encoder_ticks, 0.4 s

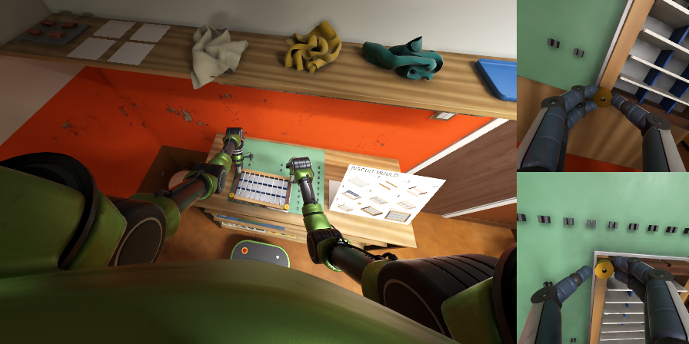R joints -15 10 76 -5 -50 -172, 557 -100 886, -8 -2 -100, -98 -16 9, 31, tips 0 -24 145, 12 23 147, -12 24 147. L joints 1 33 39 10 -110 14, 567 209 882, 1 -1 -100, -97 -25 -1, 16, tips 0 19 144, 12 -15 147, -12 -13 146. Torso joints 803. Base. Camera 99 13 1789, 45 8 -89, 18 -98 0
1877,2157,2911,1995,1475,87,31,0,-24,145,12,23,147,-12,24,147,2055,2422,2491,2157,797,2202,16,0,19,144,12,-15,147,-12,-13,146,803,0,0,2048

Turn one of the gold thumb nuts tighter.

1877,2155,2913,1995,1475,87,31,0,-25,145,12,24,147,-12,23,147,2006,2420,2497,1928,792,1867,1,0,-3,134,12,6,138,-12,7,138,803,0,0,2048
